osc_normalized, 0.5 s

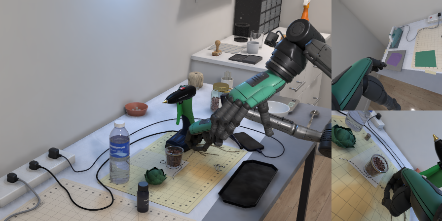R 356 -703 48, -2 -17 -98, 80 -60 9, 0, tips 18 41 106, 19 51 108, 7 45 63, -10 43 56, -22 42 51. L 492 -71 412, 0 0 -100, -100 0 0, 96, tips 15 12 123, 21 -106 124, 4 -106 125, -13 -107 122, -28 -104 102. Camera 896 776 831, -26 -89 -38, -96 26 3

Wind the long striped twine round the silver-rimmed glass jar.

[0.319, -0.258, 0.011, -0.157, 0.102, 0.083, 1.00, 0.000, 0.000, 0.000, 0.000, 0.000, 0.000, 0.000, 0.000, 0.000, 0.000, 0.000, 0.000, 0.000, 0.000, 0.000, 0.000, 0.000, 0.000, 0.000, 0.000, 0.000, -1.00, 0.000, 0.000, 0.000, 0.000, 0.000, 0.000, 0.000, 0.000, 0.000, 0.000, 0.000, 0.000, 0.000, 0.000, 0.000]
